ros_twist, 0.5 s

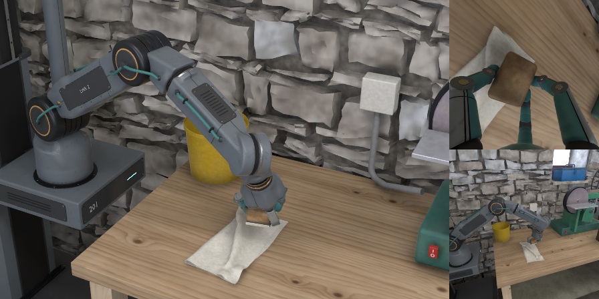R 646 -7 72, -3 53 -85, 99 15 6, 43, tips 0 -54 148, 13 12 148, -13 12 147. Camera 1181 -1267 969, -40 78 -48, 89 46 0

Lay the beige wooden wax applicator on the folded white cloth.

twist: {linear: {x: -0.002, y: 0.000, z: -0.069}, angular: {x: 0.00, y: 0.00, z: 0.00}}
gripper: {position: 0.028}
thumb: {thumb_x: 0.000, thumb_y: 0.000, thumb_z: 0.000}
index: {index_x: 0.000, index_y: 0.000, index_z: 0.000}
middle: {middle_x: 0.000, middle_y: 0.000, middle_z: 0.000}
